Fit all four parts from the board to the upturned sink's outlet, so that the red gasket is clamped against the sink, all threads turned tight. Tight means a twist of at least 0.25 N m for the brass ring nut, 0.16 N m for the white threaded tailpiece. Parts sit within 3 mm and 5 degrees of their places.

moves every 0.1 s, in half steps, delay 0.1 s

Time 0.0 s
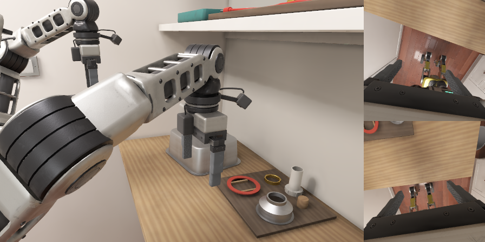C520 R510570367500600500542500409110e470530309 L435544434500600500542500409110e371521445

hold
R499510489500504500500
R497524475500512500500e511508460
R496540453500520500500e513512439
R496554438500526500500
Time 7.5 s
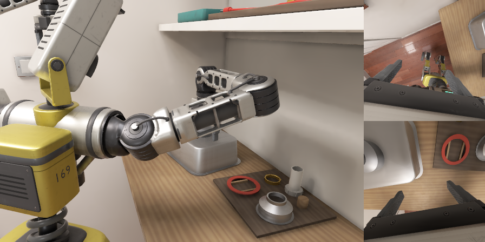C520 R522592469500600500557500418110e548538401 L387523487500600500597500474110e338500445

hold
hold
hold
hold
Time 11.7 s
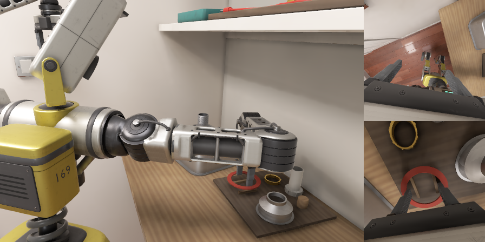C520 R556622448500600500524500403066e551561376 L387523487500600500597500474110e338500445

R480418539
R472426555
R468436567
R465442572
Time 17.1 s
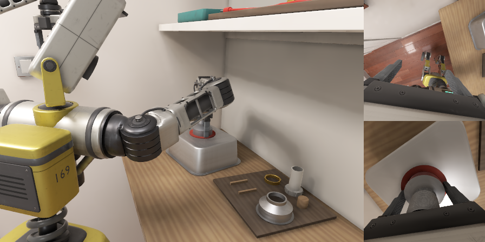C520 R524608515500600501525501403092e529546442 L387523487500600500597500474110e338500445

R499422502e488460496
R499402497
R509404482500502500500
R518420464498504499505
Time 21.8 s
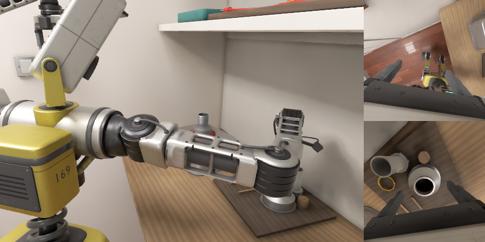C520 R580619426500600500498500400110e547567363 L387523487500600500597500474110e339500445

R502554501
R499542502e499506502
R500528500
R500512500
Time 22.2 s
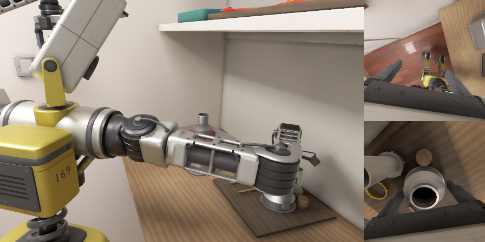C520 R580629427500600499498499400110e547567363 L387523487500600500597500474110e338500445

hold
R500500500
R500500500502500501493
hold
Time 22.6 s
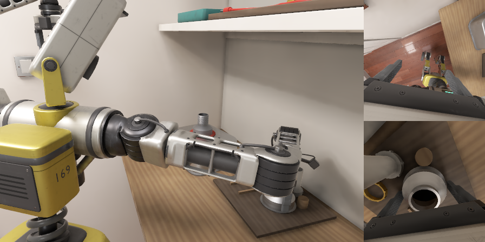C520 R580631427500600500498500400110e547568363 L387523487500600500597500474110e338500445

R500500500500500500493
hold
R500500500500500500493
hold
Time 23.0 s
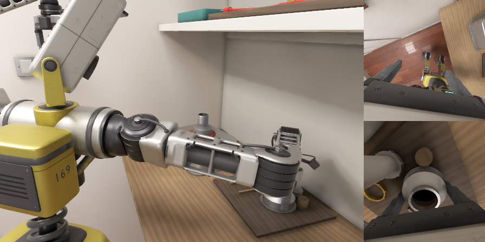C520 R580631427500600500498500400096e547568363 L387523487500600500597500474110e338500445

hold
R500500500500500500504
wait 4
R500474500
R500446500
R500418500
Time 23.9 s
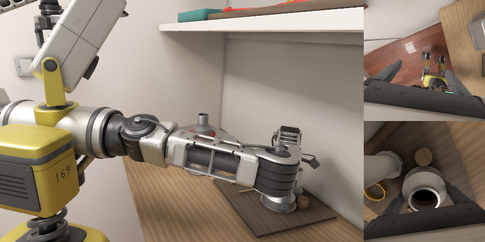C520 R580627427500600501498501400096e547568362 L388523487500600500597500474110e338500445

R498402504
R488402519
R475414539
R459436562
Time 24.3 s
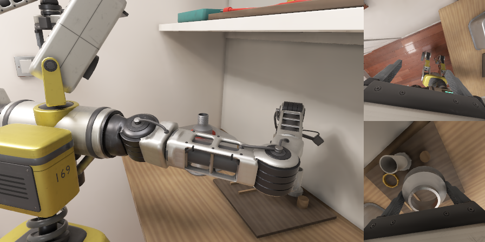C520 R579609428500600501497501400096e548566364 L388523487500600500597500474110e338500445

R447458581
R444468588
R443468590
R444468588
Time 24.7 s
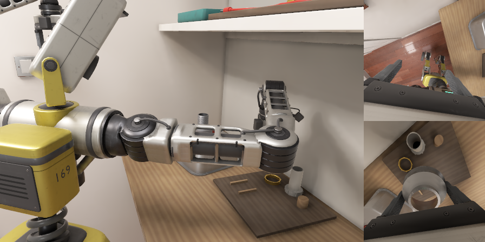C520 R567597447500600500497500400096e552558381 L388523487500600500597500474110e338500445

R444468588e501458577
R444466588e495454576
R444464588
R442468587
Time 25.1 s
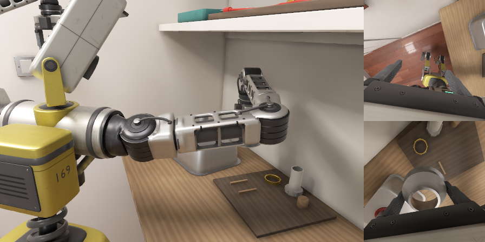C520 R554590467500600500497500400096e551549399 L387523487500600500597500474110e338500445

R444468588
R444468588
R442472587
R443478590
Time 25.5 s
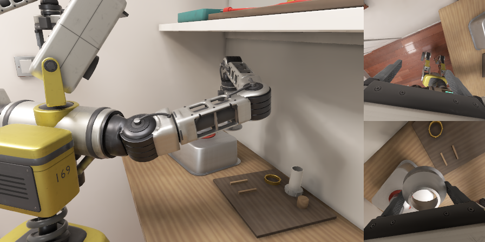C520 R542583486500600500497500400096e544542418 L388523487500600500597500474110e338500445

R443486590
R444492588
R447498581
R459500562
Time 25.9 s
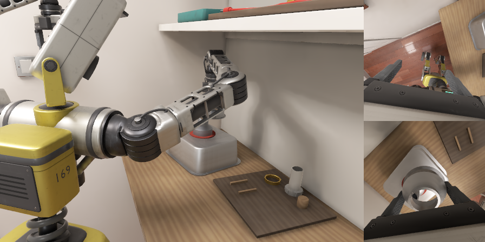C520 R530580504500600500497500400096e534540433 L387523487500600500597500474110e338500445

R474502541
R489500521
R496500507
hold
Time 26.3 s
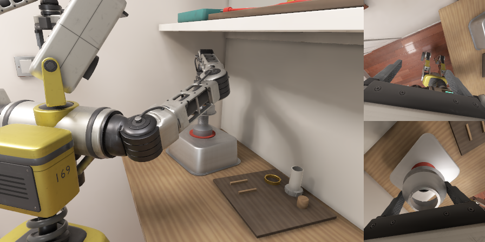C520 R524581514500600500498500400096e525540443 L387523487500600500597500474110e338500445

hold
hold
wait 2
R500522500
R502548501
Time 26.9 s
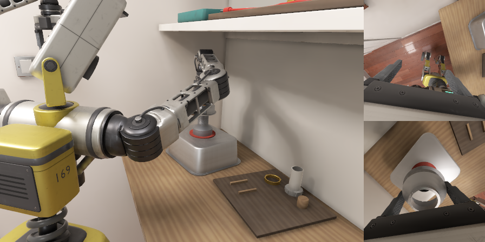C520 R524581514500600501498501400096e525540443 L387523487500600500597500474110e338500445

R502560501e512516495
R500556500e510516498
R498546499
R500542500
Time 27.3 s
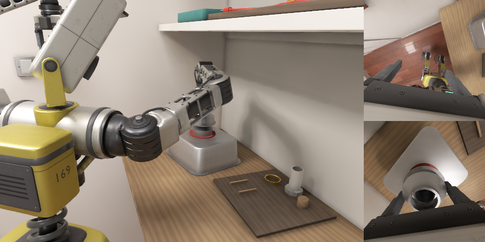C520 R524595514500600500498500400096e528545442 L387523487500600500597500474110e338500445

R500542500
R498540499
R500532500
R501524498
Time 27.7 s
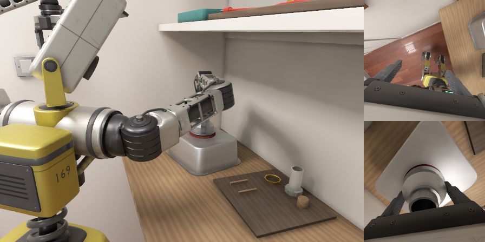C520 R524604514500600500498500400096e530549442 L387523487500600500597500474110e338500445

R500514500
R500504500
hold
hold
R500506500497502501514
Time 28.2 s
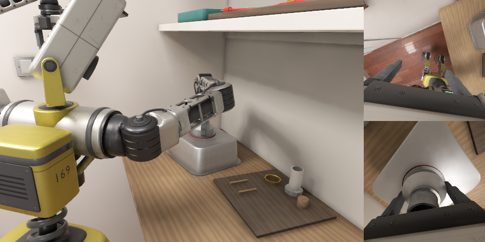C520 R524605514500600501498501400096e530549442 L387523487500600500597500474110e338500445

hold
hold
hold
hold
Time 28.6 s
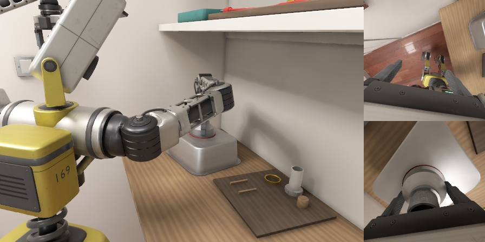C520 R524605514500600500497500400108e529550442 L387523487500600500597500474110e338500445

R500500500500500500500
R500484500
R500462500
R500436500
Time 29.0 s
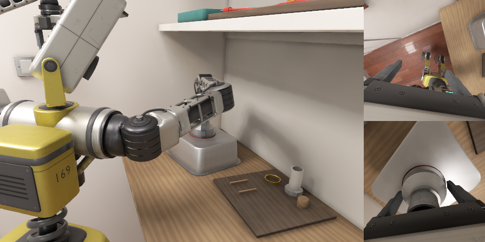C520 R524604514500600500497500400110e529548442 L387523487500600500597500474110e338500445

R500412500
R513412489500500500494
R535432466500504500500
R559462447500510500493
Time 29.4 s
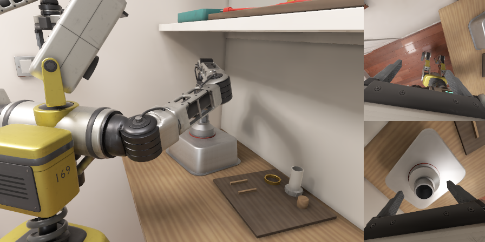C520 R526586512500600500496500400104e529541440 L387523488500600500597500474110e338500445

R573492436500510500500
R578516432500510500493
R578528432500512500500
R575538433498512499494e541516433
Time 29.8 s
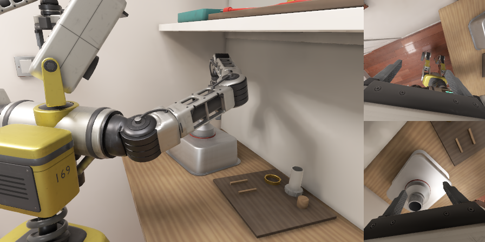C520 R542585498500600501488501401091e541543425 L387523487500600500597500474110e338500445

R571548435498512499500
R568552438500512500495
R570554439500512500500
R570554439500512500497
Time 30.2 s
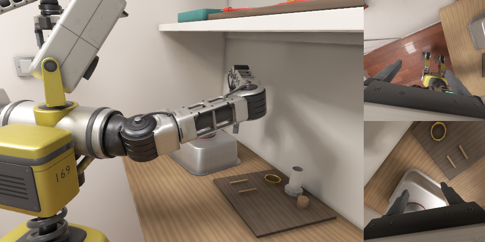C520 R558596484500600500479500402080e548549411 L387523487500600500597500474110e338500445

R567556440500512500500
R567560440498512499500
R565564443500510500500
R561564446500510500500
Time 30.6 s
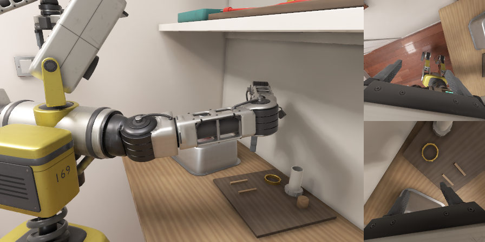C520 R573609470500600500470500405077e551555401 L387523487500600500597500474110e338500445

R558564449500512500500
R547556457500510500500
R533540470500506500500
R520522483
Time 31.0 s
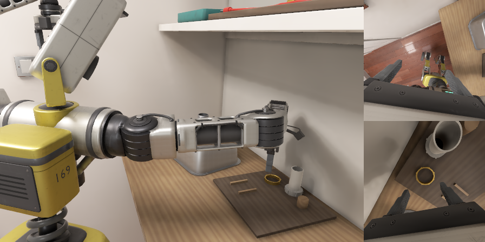C520 R585622460499600500463500407077e552559396 L388523487500600500597500474110e338500445

R508508493
R501502498
hold
hold
hold
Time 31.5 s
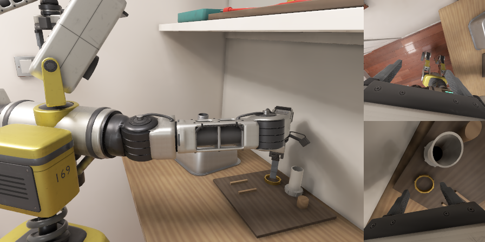C520 R586624458500600500463500407077e552559396 L387523487500600500597500474110e338500445

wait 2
R500514500
R500528500
R500534500
R499532502
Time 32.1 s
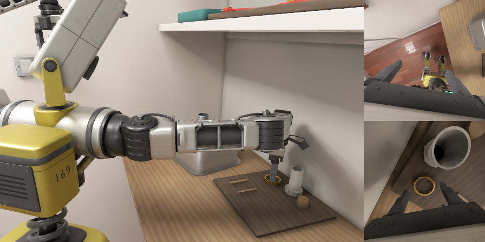C520 R586629458500600500463500407077e552560396 L387523487500600500597500474110e338500445

R500526500e497500505
R500518500e498498504
R500508500e498500504
hold
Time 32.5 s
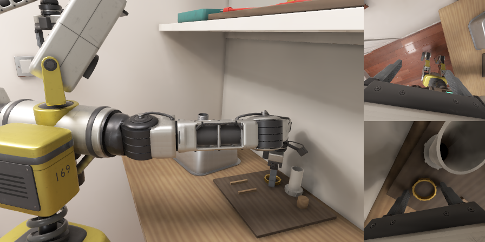C520 R586633459500600500463500407077e552561397 L387523487500600500597500474110e338500445

hold
R501500498498502499493
hold
R500500500500500500493
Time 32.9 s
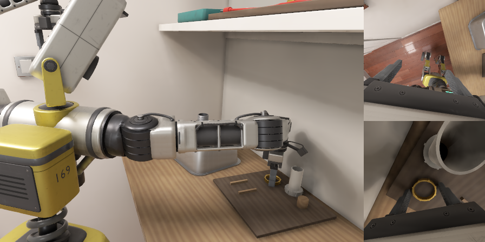C520 R586633458500600500462500408070e552561398 L387523487500600500597500474110e338500445

hold
R500500500500500500493
hold
R500500500500500500493
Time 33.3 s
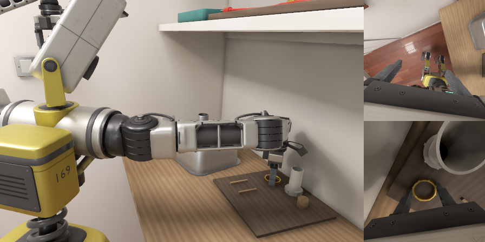C520 R586633458500600500462500407059e552561398 L387523487500600500597500474110e338500445

hold
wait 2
R500476500
R500450500
R499422502
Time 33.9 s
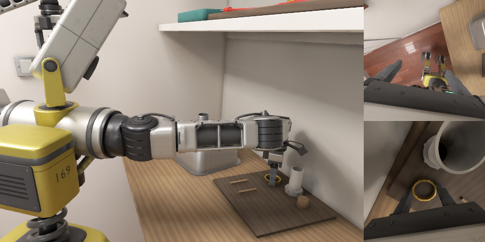C520 R586629458500600500462500407058e552560396 L388523487500600500597500474110e339500445

R496406503500498500500
R487402511500492500500
R476412521500486500500
R458436539500476500500
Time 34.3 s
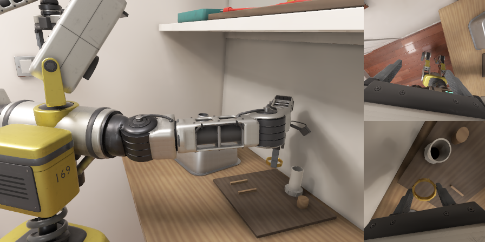C520 R585612459500600500464500407058e552556395 L387523487500600500597500474110e339500445

R441458553500466500500
R437468557498464499500e492476538
R437468557500464500500
R438468556500464500500
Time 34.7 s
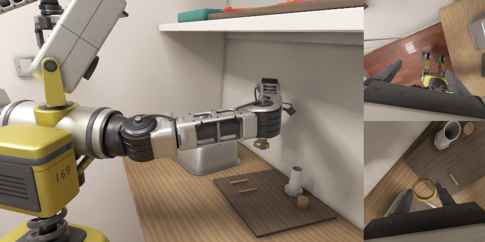C520 R572600472501600500490500401058e550550404 L388523487500600500597500474110e339500445

R438468556499464502500
R437468557499464502500
R437468557502464501500
R438468556502464501500
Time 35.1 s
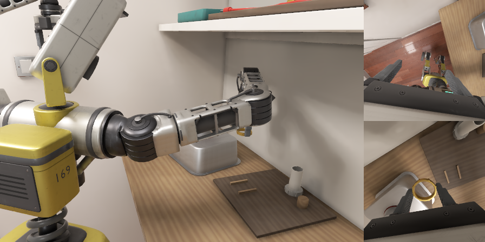C520 R560593483500600499515499401058e548548412 L388523487500600500597500474110e338500445

R438468556500464500500
R437470557500464500500
R438472556500464500500
R437478557500464500500e458480555
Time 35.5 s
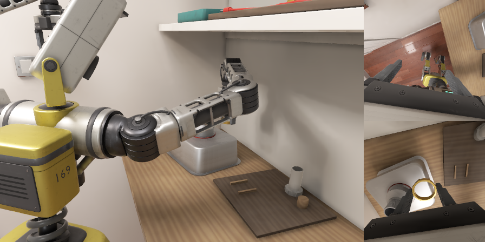C520 R544586497500600499545500411058e539543428 L387523487500600500597500474110e338500445

R436488559500464500500
R437494557503464499500
R441500553503468499500
R458504539500476500500
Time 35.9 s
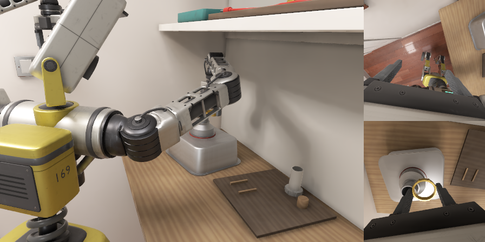C520 R531583508500600500566500424058e532541437 L387523487500600500597500474110e338500445

R472506524500484500500
R486504513
R495500504500498500500
R499500502
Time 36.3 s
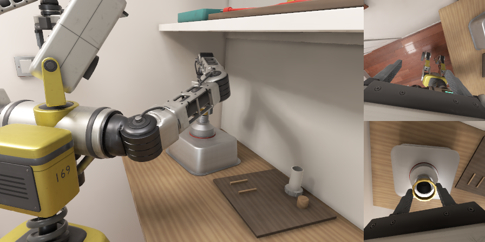C520 R524584515500600500575500434058e526541443 L387523487500600500597500474110e338500445

hold
hold
hold
hold
R499508497
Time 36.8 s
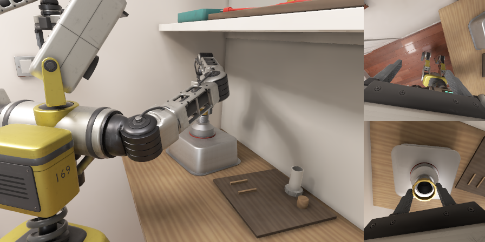C520 R524584515500600500575500434058e525541444 L387523487500600500597500474110e338500445

R499518497
R501524498
R500524500
R498524499
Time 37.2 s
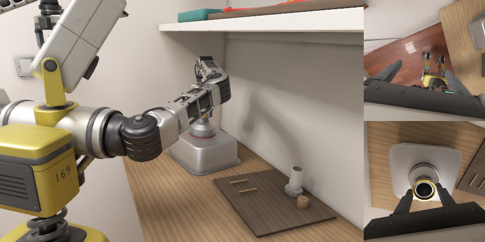C520 R524589514500600500575500434058e527544443 L387523487500600500597500474110e338500445

R498522499
R500514500
hold
hold
R502504501500544500500
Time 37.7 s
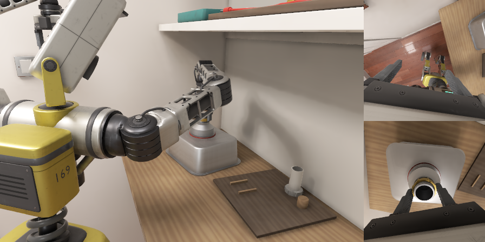C520 R524592514500600500575500434058e528545443 L387523487500600500597500474110e338500445

R502504501499588502500
R500502500499602502500
R500502500500604500500
R500502500500604500493e499490497
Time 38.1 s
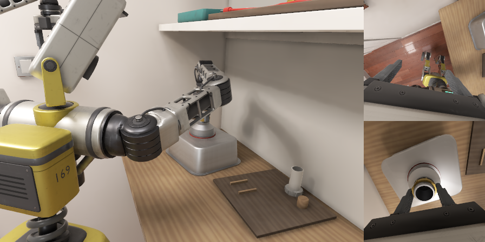C520 R524592514500600500522500402056e528545443 L387523487500600500597500474110e338500445

R500502500500604500504
R500502500500604500500
R500502500500604500500
R500502500500604500500
